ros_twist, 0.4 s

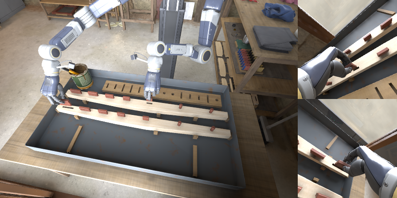R 599 -486 125, 0 0 -100, 100 0 0, 7, tips 15 34 124, 25 56 126, 6 58 125, -10 43 56, -22 42 51. L 496 -52 126, 0 0 -100, -100 0 0, 7, tips 15 -34 124, 23 -57 126, 7 -56 125, -10 -42 56, -22 -42 51. Base. Camera 966 38 744, -58 -11 -80, -18 98 -1

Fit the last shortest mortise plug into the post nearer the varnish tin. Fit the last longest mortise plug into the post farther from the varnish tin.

right_twist: {linear: {x: 0.003, y: 0.000, z: -0.024}, angular: {x: 0.12, y: 0.05, z: -0.12}}
right_gripper: {position: 0.000}
right_thumb: {thumb_x: 0.000, thumb_y: 0.000, thumb_z: 0.000}
right_index: {index_x: 0.000, index_y: 0.000, index_z: 0.000}
right_middle: {middle_x: 0.000, middle_y: 0.000, middle_z: 0.000}
right_ring: {ring_x: 0.000, ring_y: 0.000, ring_z: 0.000}
right_little: {little_x: 0.000, little_y: 0.000, little_z: 0.000}
left_twist: {linear: {x: 0.002, y: 0.003, z: -0.026}, angular: {x: -0.04, y: -0.04, z: -0.06}}
left_gripper: {position: 0.000}
left_thumb: {thumb_x: 0.000, thumb_y: 0.000, thumb_z: 0.000}
left_index: {index_x: 0.000, index_y: 0.000, index_z: 0.000}
left_middle: {middle_x: 0.000, middle_y: 0.000, middle_z: 0.000}
left_ring: {ring_x: 0.000, ring_y: 0.000, ring_z: 0.000}
left_little: {little_x: 0.000, little_y: 0.000, little_z: 0.000}
cmd_vel: {linear: {x: 0.000, y: 0.000}, angular: {z: 0.000}}
